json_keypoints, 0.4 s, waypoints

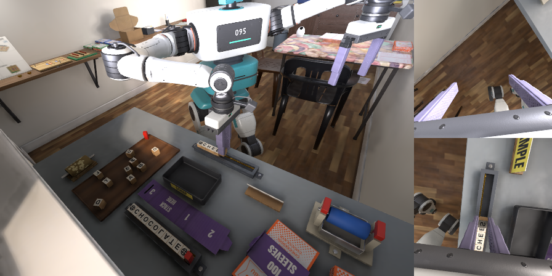R 447 -229 59, 0 0 -100, 51 -86 0, 23. L 482 229 228, 0 0 -100, 0 -100 0, 128. Camera 873 -435 526, -71 25 -66, 39 92 -8
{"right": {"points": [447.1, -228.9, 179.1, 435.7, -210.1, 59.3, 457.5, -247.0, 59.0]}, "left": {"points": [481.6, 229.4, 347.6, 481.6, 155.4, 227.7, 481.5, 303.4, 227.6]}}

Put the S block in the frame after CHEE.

{"right": {"points": [446.6, -230.6, 163.9, 437.4, -215.1, 44.0, 455.2, -245.1, 43.8]}, "left": {"points": [481.6, 229.2, 347.8, 481.6, 155.2, 227.9, 481.5, 303.2, 227.8]}}
